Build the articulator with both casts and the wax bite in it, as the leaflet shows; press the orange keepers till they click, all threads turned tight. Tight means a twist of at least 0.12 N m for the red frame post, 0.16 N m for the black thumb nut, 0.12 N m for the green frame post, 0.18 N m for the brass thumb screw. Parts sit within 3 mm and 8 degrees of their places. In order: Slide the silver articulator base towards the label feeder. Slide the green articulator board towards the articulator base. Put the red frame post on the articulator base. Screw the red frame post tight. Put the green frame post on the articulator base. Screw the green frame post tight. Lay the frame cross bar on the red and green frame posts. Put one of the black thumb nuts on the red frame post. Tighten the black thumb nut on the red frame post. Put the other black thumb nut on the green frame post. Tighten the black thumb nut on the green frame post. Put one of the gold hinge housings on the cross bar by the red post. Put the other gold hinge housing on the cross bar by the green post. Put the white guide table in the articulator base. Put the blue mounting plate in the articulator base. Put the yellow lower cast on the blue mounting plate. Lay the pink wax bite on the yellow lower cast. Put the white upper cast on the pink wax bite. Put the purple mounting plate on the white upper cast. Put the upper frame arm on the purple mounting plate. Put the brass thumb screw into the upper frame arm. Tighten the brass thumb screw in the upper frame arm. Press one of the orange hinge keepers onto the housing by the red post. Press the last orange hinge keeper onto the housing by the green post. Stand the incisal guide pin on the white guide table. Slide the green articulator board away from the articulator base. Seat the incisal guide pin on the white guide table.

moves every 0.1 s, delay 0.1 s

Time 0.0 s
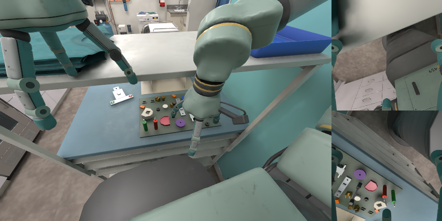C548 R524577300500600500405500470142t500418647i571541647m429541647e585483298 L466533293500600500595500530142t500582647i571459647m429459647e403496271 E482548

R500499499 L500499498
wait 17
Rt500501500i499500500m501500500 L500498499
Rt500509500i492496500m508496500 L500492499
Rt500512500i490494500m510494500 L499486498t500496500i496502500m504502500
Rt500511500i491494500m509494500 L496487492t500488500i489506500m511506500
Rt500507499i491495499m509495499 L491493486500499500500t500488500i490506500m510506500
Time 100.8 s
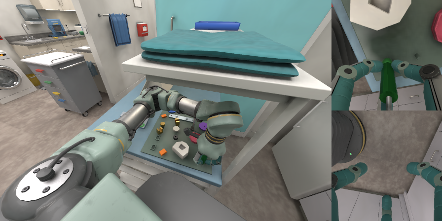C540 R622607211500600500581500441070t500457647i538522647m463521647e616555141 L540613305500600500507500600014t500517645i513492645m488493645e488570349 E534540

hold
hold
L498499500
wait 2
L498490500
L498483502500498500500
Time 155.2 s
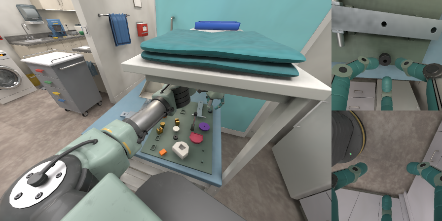C540 R622607210500600500581500441070t500457647i538522647m463521647e616555141 L572609385508599506468497595031t500524647i520488646m480489646e511557339 E534540

L496498499
L495498498
hold
hold
hold
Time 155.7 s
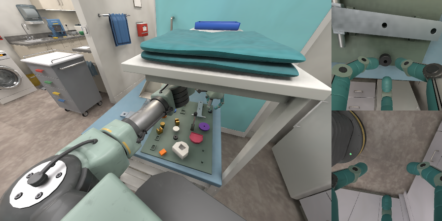C540 R622607210500600500581500441070t500457647i538522647m463521647e616555141 L572609384508599506468497595031t500524647i520488646m480489646e509557340 E534540

hold
L498505498
L498512498
L497516498
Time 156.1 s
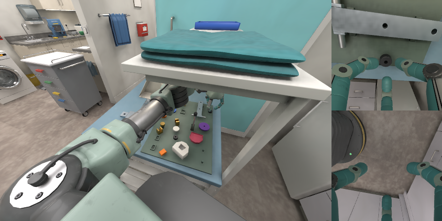C540 R622607210500600500581500441070t500457647i538522647m463521647e616555141 L572610384508599506468497595031t500524647i520488646m480489646e509557340 E534540

L497515498
L497509499
hold
L498500499
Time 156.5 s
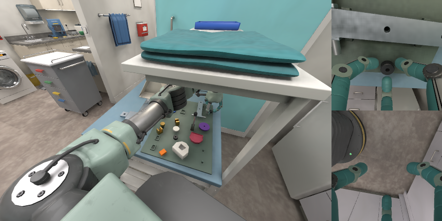C540 R622607210500600500581500441070t500457647i538522647m463521647e616555140 L572615384508599505468498595031t500524647i520488646m480489646e508561340 E534540

Lt500495500i497502500m503502500
Li496502500m504502500
L498500499t500494500i496502500m504502500
Lt500495500i496502500m504502500
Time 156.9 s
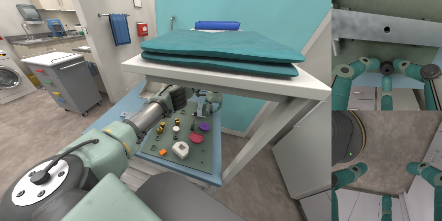C540 R622607210500600500581500441070t500457647i538522647m463521647e616555141 L572615384508599505468497595024t500519647i518490647m482490646e508561340 E534540

Lt500499500i496502500m500500501
Li496503500m499500500
Lt500495498i495503498m505503498
Lt500490496i491505495m511507494
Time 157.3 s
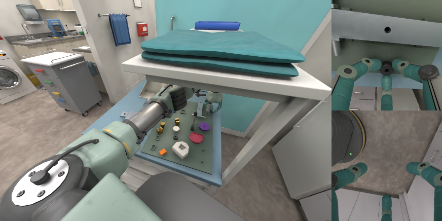C540 R622607210500600500581500441070t500457647i538522647m463521647e616555141 L572615384508600505468498595022t500518647i516491647m482490647e509561341 E534540

Lt500487494i487507492m515509492
Lt500491496i492505495m510506495
hold
hold
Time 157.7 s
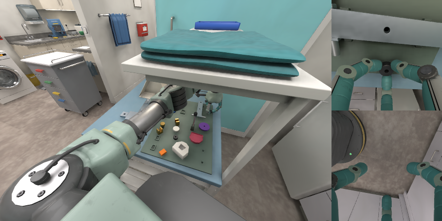C540 R622607210500600500581500441070t500457647i538522647m463521647e616555141 L572616384508599505468497595018t500516647i515491646m484491646e509561340 E534540

L498493499
L496486499499499499500
L484479501493494495500
L469475503487488490500
L447474506481481486500
